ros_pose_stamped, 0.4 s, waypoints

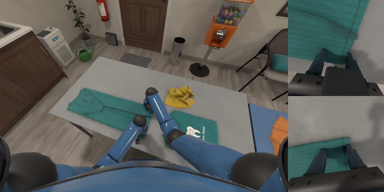R 535 -48 800, 0 0 -100, -33 -94 0, 52. L 344 24 799, 0 0 -100, -33 -94 0, 52. Base. Head 0 56. Camera 101 0 1631, 56 0 -83, 0 -100 0
right_pose: {position: {x: 0.5346, y: -0.0476, z: 0.7996}, orientation: {x: 0.986, y: -0.168, z: -0.001, w: 0.002}}
right_gripper: {position: 0.0517}
left_pose: {position: {x: 0.3439, y: 0.0237, z: 0.7990}, orientation: {x: -0.986, y: 0.166, z: 0.001, w: 0.001}}
left_gripper: {position: 0.0523}
base: {forward: 0.0000, left: 0.0000, turn_left: 0.000}
head: {pan: 0.000, tilt: 0.977}

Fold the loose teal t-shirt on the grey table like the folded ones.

right_pose: {position: {x: 0.5347, y: -0.0472, z: 0.7938}, orientation: {x: 0.986, y: -0.168, z: -0.001, w: 0.002}}
left_pose: {position: {x: 0.3440, y: 0.0237, z: 0.7938}, orientation: {x: -0.985, y: 0.172, z: 0.000, w: 0.004}}
base: {forward: 0.0001, left: 0.0002, turn_left: 0.000}
head: {pan: -0.015, tilt: 0.988}
